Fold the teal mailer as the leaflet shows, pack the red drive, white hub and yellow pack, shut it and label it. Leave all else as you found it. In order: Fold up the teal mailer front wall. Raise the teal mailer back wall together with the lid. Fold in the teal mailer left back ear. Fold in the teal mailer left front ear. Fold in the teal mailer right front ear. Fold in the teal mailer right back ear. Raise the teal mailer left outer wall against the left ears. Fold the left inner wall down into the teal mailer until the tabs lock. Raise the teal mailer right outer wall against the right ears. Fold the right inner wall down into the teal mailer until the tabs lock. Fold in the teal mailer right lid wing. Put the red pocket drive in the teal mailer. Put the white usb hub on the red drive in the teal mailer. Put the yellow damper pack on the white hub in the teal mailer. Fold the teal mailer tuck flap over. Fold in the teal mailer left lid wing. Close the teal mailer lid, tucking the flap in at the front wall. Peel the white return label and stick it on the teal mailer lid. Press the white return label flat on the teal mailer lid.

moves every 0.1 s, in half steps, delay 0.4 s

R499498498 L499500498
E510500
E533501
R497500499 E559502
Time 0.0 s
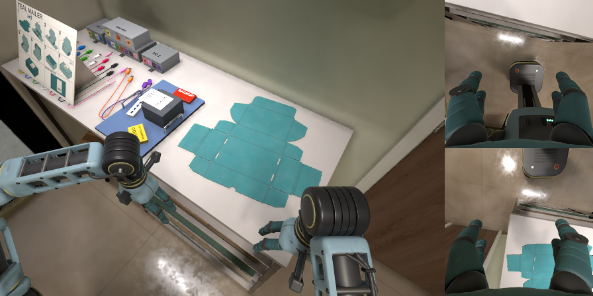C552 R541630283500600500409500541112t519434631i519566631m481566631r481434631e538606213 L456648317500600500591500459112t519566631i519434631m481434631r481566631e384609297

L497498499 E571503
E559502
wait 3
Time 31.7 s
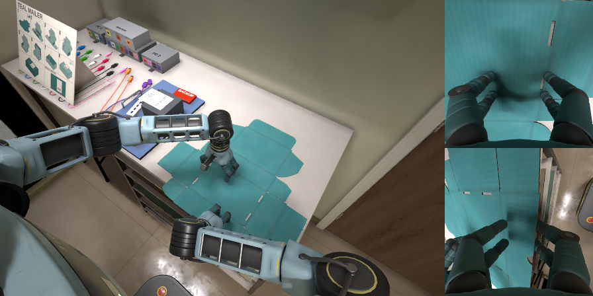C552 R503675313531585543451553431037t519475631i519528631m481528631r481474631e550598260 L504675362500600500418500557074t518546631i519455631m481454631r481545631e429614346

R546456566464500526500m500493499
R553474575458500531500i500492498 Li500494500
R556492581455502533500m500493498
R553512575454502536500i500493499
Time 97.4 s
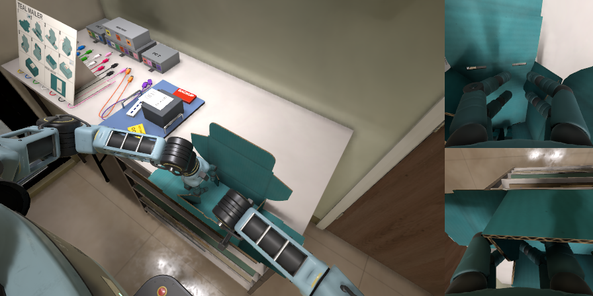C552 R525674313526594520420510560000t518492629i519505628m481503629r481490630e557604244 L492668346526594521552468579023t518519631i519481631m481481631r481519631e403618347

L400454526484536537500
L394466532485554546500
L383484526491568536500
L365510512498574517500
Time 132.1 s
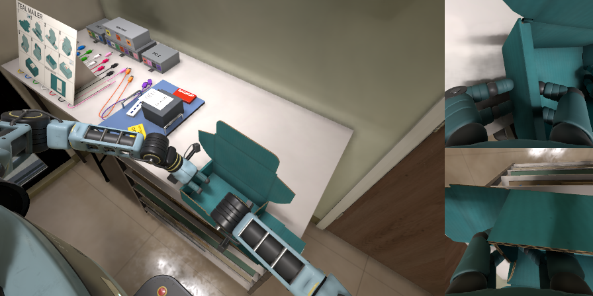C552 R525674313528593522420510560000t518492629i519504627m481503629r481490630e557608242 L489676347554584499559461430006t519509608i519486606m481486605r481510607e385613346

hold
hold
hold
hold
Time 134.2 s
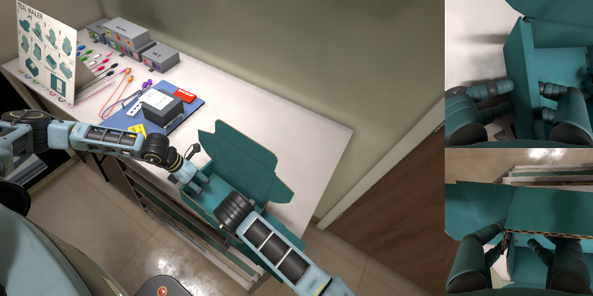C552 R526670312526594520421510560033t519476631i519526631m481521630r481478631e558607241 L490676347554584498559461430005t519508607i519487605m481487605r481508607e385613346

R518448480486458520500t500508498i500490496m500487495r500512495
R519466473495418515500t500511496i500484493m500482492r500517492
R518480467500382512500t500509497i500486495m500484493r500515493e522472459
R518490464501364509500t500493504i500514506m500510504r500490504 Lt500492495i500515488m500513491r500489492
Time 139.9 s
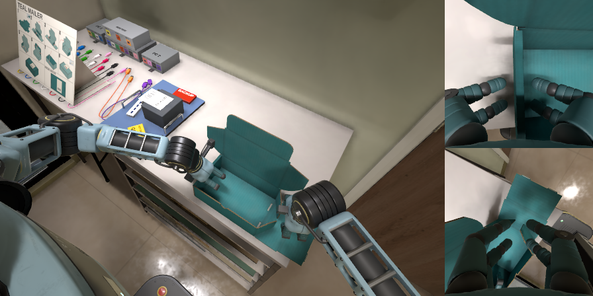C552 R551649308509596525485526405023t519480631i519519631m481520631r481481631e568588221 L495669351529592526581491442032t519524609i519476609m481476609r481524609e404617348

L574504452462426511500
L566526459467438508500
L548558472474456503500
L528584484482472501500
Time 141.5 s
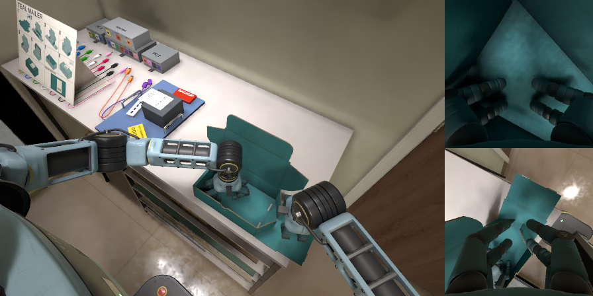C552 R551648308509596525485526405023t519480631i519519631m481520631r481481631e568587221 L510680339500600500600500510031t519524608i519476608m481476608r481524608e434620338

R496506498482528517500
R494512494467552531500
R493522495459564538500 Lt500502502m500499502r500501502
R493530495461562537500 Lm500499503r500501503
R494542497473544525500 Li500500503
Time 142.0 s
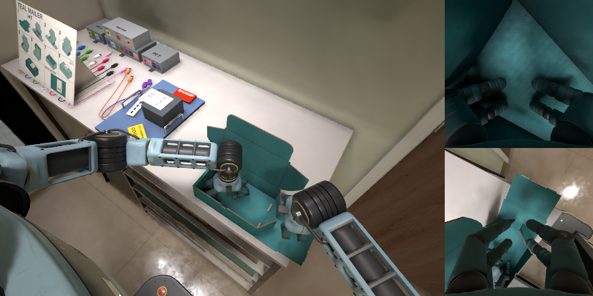C552 R551649308509597524483525405023t519480631i519519631m481520631r481481631e568588222 L510680339500600500600500510031t519524608i519476608m481476608r481524608e434620338

R496554498484526516500 Lt500502503
R499566498492512507500 Lr500501503
R498572504
R491560528 Li500499502
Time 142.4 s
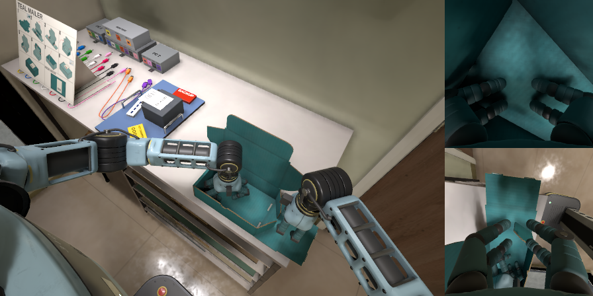C552 R550652306494600503450500413023t519480631i519519631m481520631r481481631e566589229 L510680339500600500600500510031t519524609i519476608m481476608r481524608e434620338

R483542554
R464522570497500502500 Lt500503502
R447510568493498504500
R431508557491498505500r500489504 L497522499
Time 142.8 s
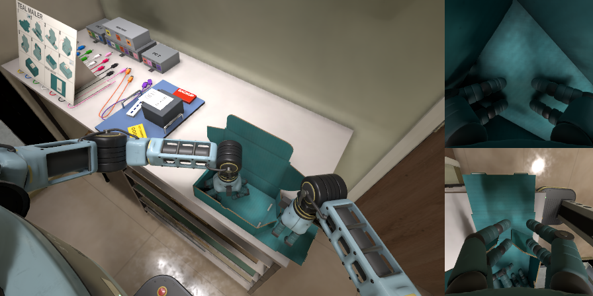C552 R549663306489599499444492418023t519480631i519519631m481520631r481481631e565594232 L510680339500600500600500510031t519524609i519476609m481476609r481524609e434620338

R420514542491500505500m500496500r500484506
R434510522r500478507 Lr500502503
R451508503m500498500r500477507 Li500498502r500502502
R472504496r500479505 Lm500498502
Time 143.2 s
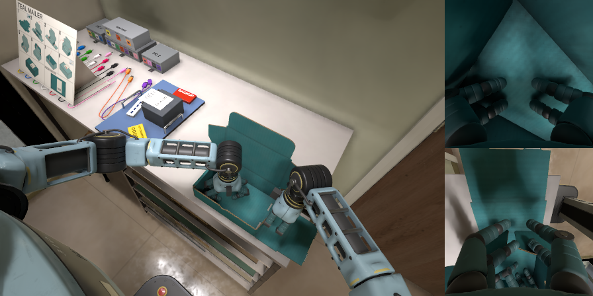C552 R544665315487599497444491417023t519480631i519519631m481522631r481495625e561596242 L510680339500600501600500510031t519524610i519476609m481476609r481524609e434620338

R492498498r500484503 Lt500503501
R526474505500500500500m500501500r500501500 Li500498502m500497503
R559452510503500498500r500508498
R581444508507500496500m500502500r500510498
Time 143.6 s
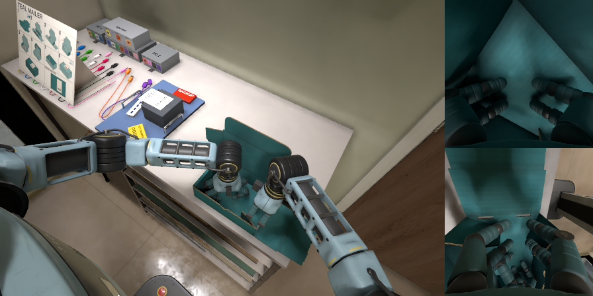C552 R533667318486599494444487418023t519480631i519519631m481518631r481479631e558598249 L510680339501600500600499510031t519524609i519476609m481477609r481524609e434620338

R590452503512502493500r500507498 Lr500503502
R586468496530504485500r500504499
R579484489548506474500e539482401 Lr500503503
R564494483561508469500 Li500497503
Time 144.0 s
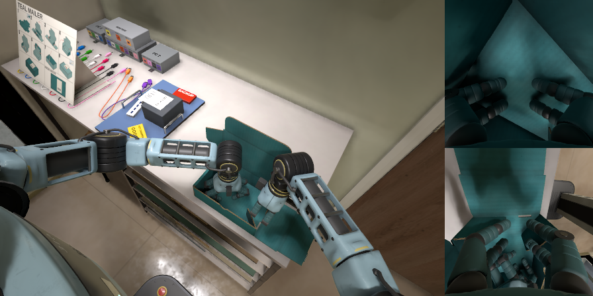C552 R538663319486599495444488418023t519480631i519519631m481518631r481475632e558597248 L510680339500600500600500510032t519524609i519476609m481476609r481524609e434621338

R550500482563508470500
R530518487548506479500 Lt500502502m500496503
R514538492
R501556497
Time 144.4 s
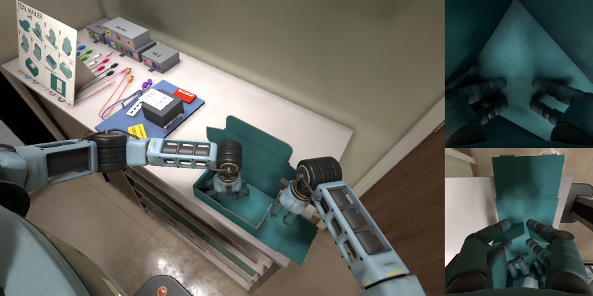C552 R552657319496599513442508419023t519480631i519519631m481520631r481480631e563593239 L510680339500600500600500510032t519524609i519476609m481476609r481524609e434621338

R487562498 Lr500504503
R459550501
R431532505499500498500 Li500497503
R417514521495500496500 Lm500496504
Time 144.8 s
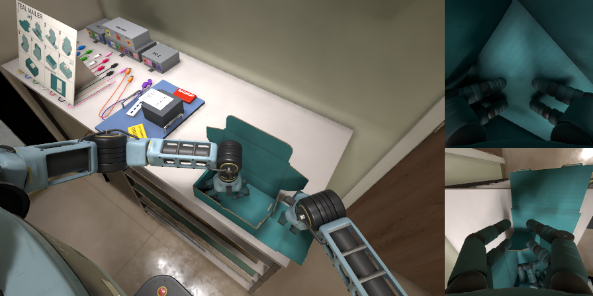C552 R557660317508593537442534426023t519480631i519519631m481520631r481480631e566594224 L510680339500600500600500510032t519524609i519476609m481476609r481523609e434621338

R420504537492500493500 Lt500503503
R435500554490498494500e479504584
R453498562e477502580 Lr500505504
R472498556
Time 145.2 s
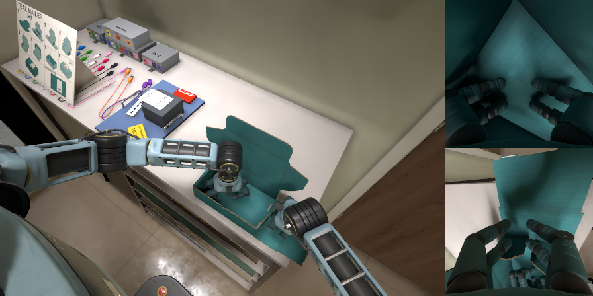C552 R550668317508592537442535426023t519480631i519519631m481520631r481480631e565598225 L510680339500600500600500510032t519524609i519476609m481476609r481523609e434621338

R487498540
R497494515 Lr500506503
R502488492
R510470457503502501500
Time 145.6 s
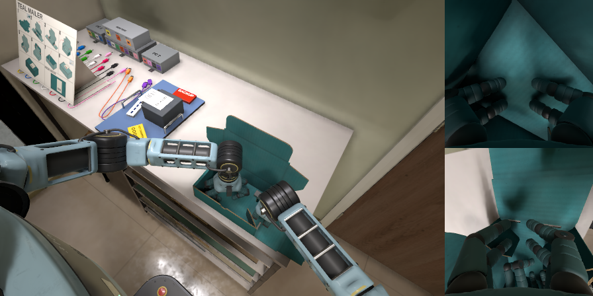C552 R540668325511594533444533424023t519480631i519519631m481520631r481480631e562599237 L510680339500600500600500510032t519524609i519476609m481476609r481523609e434620338

R517452430504500502500 Lt500504502
R530440417498494504500
R545438418486484504500
R563440426466462501500
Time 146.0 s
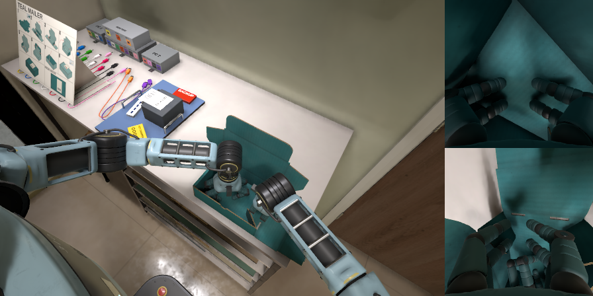C552 R540667327511594533444533424023t519480631i519519631m481520631r481481631e561599241 L510680339500600500600500510032t519524609i519476609m481476609r481524609e434620338

R576446432451440499500
R587464435458424495500 Lm500495504
R594486436476416495500 Li500496503
R602514433499410498500
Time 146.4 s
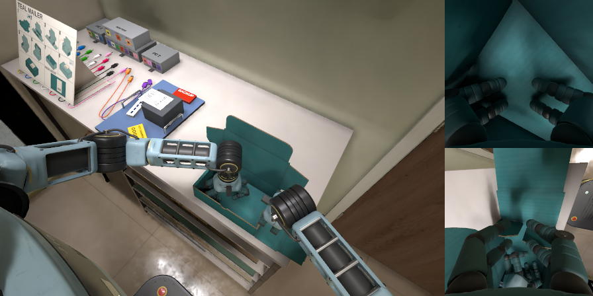C552 R544658315508595531447531421023t519480631i519519631m481520631r481481631e565595228 L510680339500600500600500510032t519524609i519476609m481476609r481524609e434620338

R604536432516406500500
R602552436527406503500
R594562443531412505500
R583572452530420508500 Lm500494504
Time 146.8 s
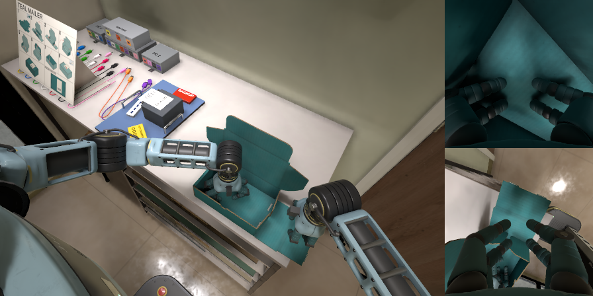C552 R558652304502599514484514402023t519480631i519519631m481520631r481481631e567588223 L510680339500600500600500510032t519524609i519476609m481476609r481524609e434620338

R572580460529428511500
R561592466528434512500
R556604472525438515500
R548618479523442516500 Li500495503
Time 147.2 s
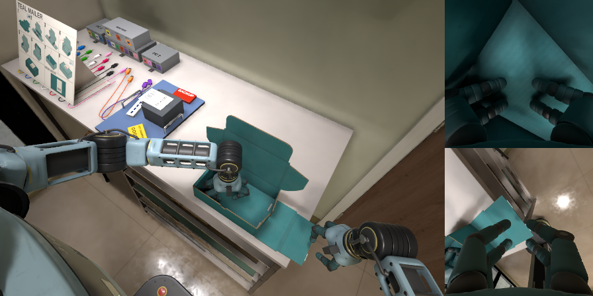C552 R574661294489596525533527410023t519480631i519519631m481520631r481481631e567589208 L510680339500600500600500510032t519524609i519476609m481476609r481524609e434620338

R538624485520448518500
R521592492514464513500
R507552496508480507500 Lm500494504
hold
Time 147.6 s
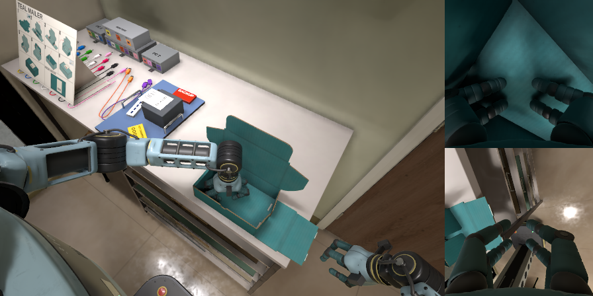C552 R584676288470590531560543432023t519480631i519519631m481520631r481481631e566595208 L510680339500600500600500510032t519524609i519476609m481476609r481524609e434620338

R498504501 Lt499503502
Li500496503
hold
hold
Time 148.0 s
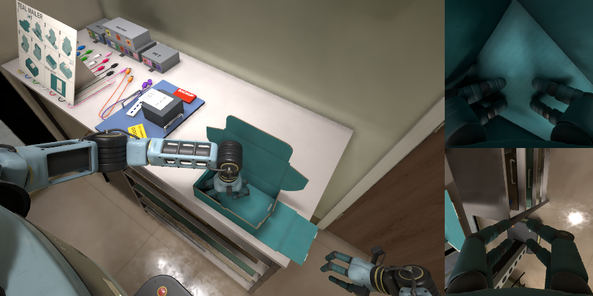C552 R587689286457585531568553449023t519480631i519519631m481520631r481481631e562606222 L510680339500600500600500510032t519524609i519476609m481476609r481524609e434620338

hold
Lt501504503
R499500503
hold
Lt501504503
R499500503
Lt501504503
hold
Li500497503
Rt500498501i500503501m500502501r500497501
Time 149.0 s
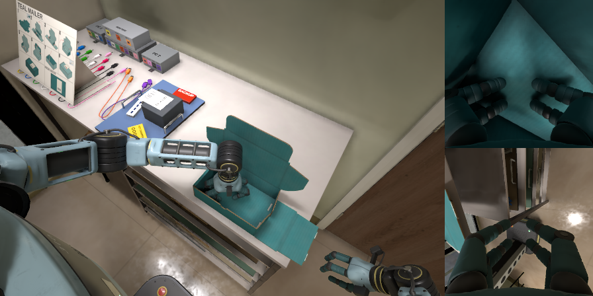C552 R587690287458585531568553449023t519480631i519519631m481520631r481481631e562607223 L510680339500600500600500509032t518524609i519475609m481476609r481524609e434620338

Rt500487503i500514503m500513503r500486503
Rt500473504i500530504m500530504r500470504
Rt500462501i500539501m500540501r500461501
Rt500465497i500536497m500536497r500464497
hold
Ri500512497r500488497 Lr500505504
hold
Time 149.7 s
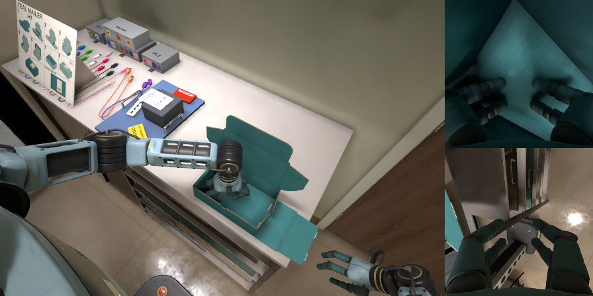C552 R587690287458585531568553449057t519463635i519536635m481536635r481464635e562607223 L510680339500600500600500509033t518524609i519475609m481476609r481524609e434620338

hold
R486514513502496503500t500512500i500488500m500489500r500512500
R473526525505494504500i500488500m500488500r500512500
R464526533506494506500t500511500i500489500m500489500
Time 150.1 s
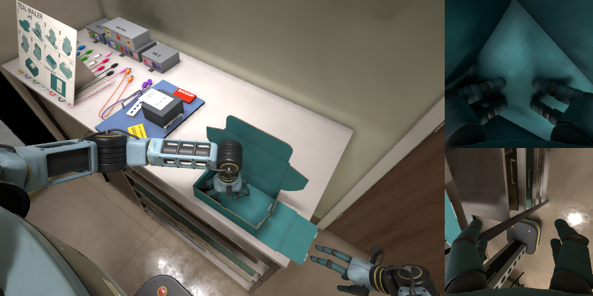C552 R587690287458585531568553449112t519434631i519565631m481564631r481435631e562607223 L510680339500600500600500509033t518524609i519475609m481476609r481524609e434620338

R463516531503496505500t500510499i500490499m500490499r500510499
R465502527503498505500t500511498i500490499m500489499r500510499 Lt500503502m500495504r500505503
R469492523503498505500t500511495i500489497m500489496r500511497
R475476517503500505500t500514486i500489489m500488488r500512489
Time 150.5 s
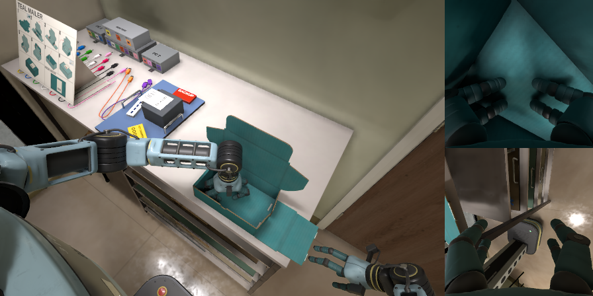C552 R585692289455584532568555452095t519445632i519556632m481556632r481444632e561608225 L510680339500600500600500509033t518524609i519475609m481476609r481524609e434620338

R482462513503500505500t500506491i500488486m500492490r500513486 Li500498503
R485452511504500507500t500505492i500495491m500495491r500505491
R485448511505500509500t500503496i500495493m500495493r500505493e513474479
R484446512505500509500t500505498i500495501m500493499r500504501
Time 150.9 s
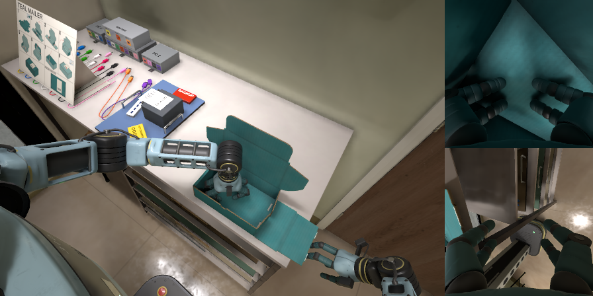C552 R580692293453582533567558454071t519457628i519545630m481544630r481455630e560610227 L510680339500600500600500509033t518524609i519476609m481476609r481524609e434620338

R480446514505500509500t500510496i500486497m500485496r500513497
R477444516505500509500t500512495i500482495m500482495r500516495
R473444518508500509500t500498500i500502498m500502498r500495498
R467448524508500509500i500508499r500489499 Lt501502502
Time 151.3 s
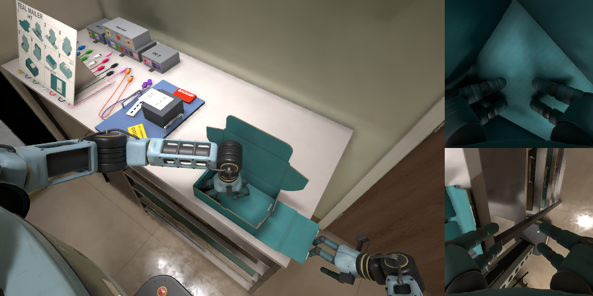C552 R577685295450579535565561455054t519465618i519536619m481536619r481466618e562607223 L510680339500600500600500509033t518525609i519476609m481476609r481524609e434620338

R462454527509500511500t500491503r500483501
R452464533507498512500t500492502r500485501
R447474536507498512500t500494501r500488501 Li500498502
R444482540507498512500 Lt499503502
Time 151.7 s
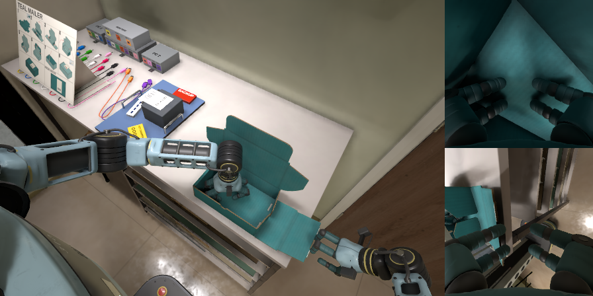C552 R574676297447576537562565457036t518473615i519525616m481525616r481477615e564603220 L510680339500600500600500509033t518525609i519476609m481476609r481524609e434620338

R444490539507500512500r500491500
R448496537506500510500t500497500 Lr500504503
R451500535506500510500r500493500
R459502529507500508500
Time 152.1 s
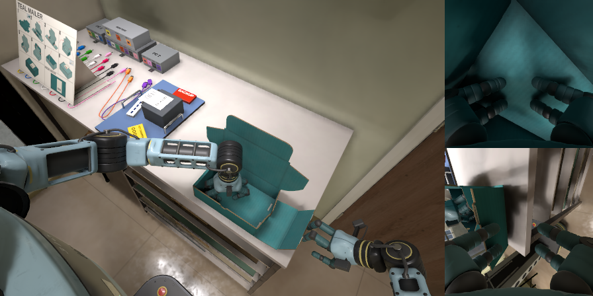C552 R567669302441570541558571460052t519466617i519534617m481533617r481466617e564602218 L510680339500600501600500509032t520524609i519475610m481476609r481525609e434620338

R467506524
R475508517503500505500t500498500
R478510513502500503500r500494499 Lm500496504
R482512508502500503500 Li500499502
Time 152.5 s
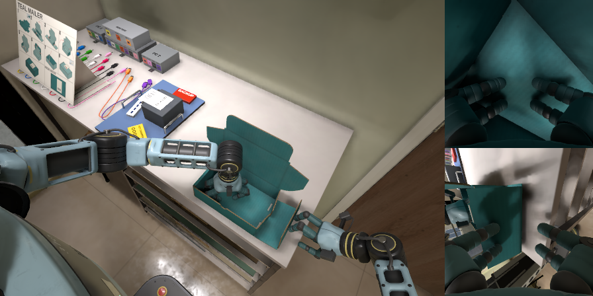C552 R558668307437565543553576463052t519466617i519534617m481533617r481465617e563604219 L510680339500600500600500509033t519524609i519475609m481476609r481525609e434620338

R487514505
R490512503
hold
Rr500494499 Lt499502502
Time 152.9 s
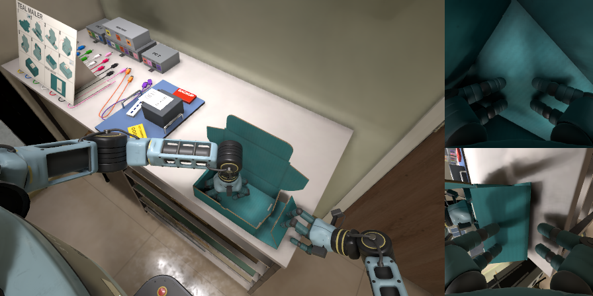C552 R554669310435562544551578465052t519465617i519534617m481533617r481465617e563606221 L510680339500600500600500509033t519524609i519475609m481476609r481525609e434620338

hold
hold
R489502509r500498499 Lr500503503
R479502515r500500499
